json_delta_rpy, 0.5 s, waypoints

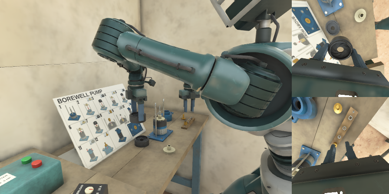R 355 -347 99, 1 -2 -100, -71 -71 1, 31. L 457 37 166, 0 -1 -100, -82 57 -1, 70. Base. Camera 37 639 410, 52 -83 -22, -85 -52 -3

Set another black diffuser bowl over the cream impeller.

{"right": {"position": {"x": 0.3, "y": 0.1, "z": 0.5}, "rotation": {"roll": 0.0, "pitch": -0.1, "yaw": 0.0}}, "left": {"position": {"x": -8.8, "y": -144.2, "z": 78.6}, "rotation": {"roll": 0.1, "pitch": 0.2, "yaw": -0.7}, "grip": 0.55}, "base": {"forward": -0.2, "left": 0.0, "turn_left": 0.0}}
